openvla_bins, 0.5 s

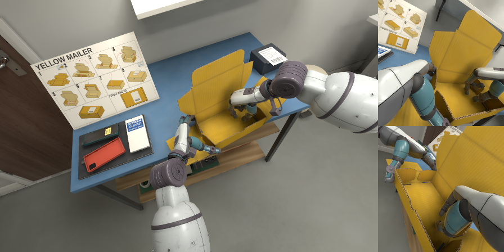R 209 -39 744, 12 54 83, -86 -36 36, 4, tips 22 40 152, 24 76 153, 8 54 91. L 67 25 706, 78 -8 62, 47 73 -49, 119, tips 22 31 142, 30 -147 143, 6 -147 143. Base. Camera 1426, -12 -54 -83

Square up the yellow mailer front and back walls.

125 107 98 128 125 125 24 128 128 128 128 128 128 128 128 128 128 128 128 128 128 128 255 128 128 128 128 129 128 128 128 128 128 128 128
